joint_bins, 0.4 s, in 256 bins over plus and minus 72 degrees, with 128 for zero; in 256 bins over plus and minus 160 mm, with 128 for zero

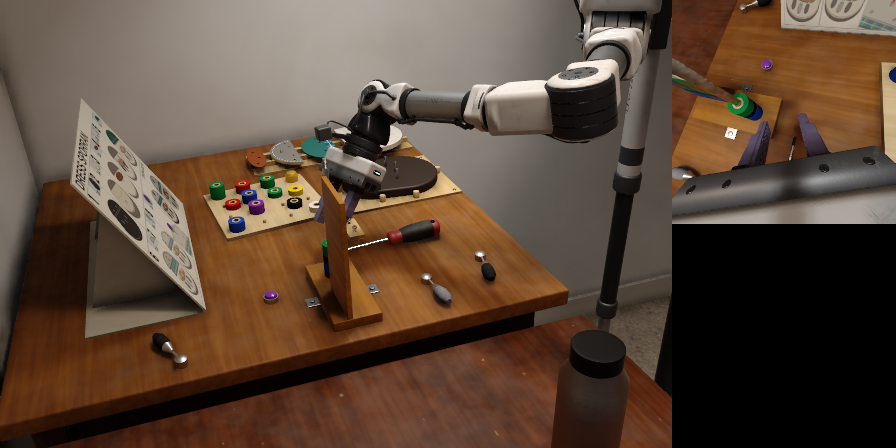R joints -69 90 100 116 132 82 86, 769 174 82, 46 40 -80, 65 -76 0, 40. Torso joints 663. Base. Camera 720 1258 659, 3 -88 -48, -100 0 -7

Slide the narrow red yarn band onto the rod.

150 127 128 111 127 124 132 93 129 128 128 128
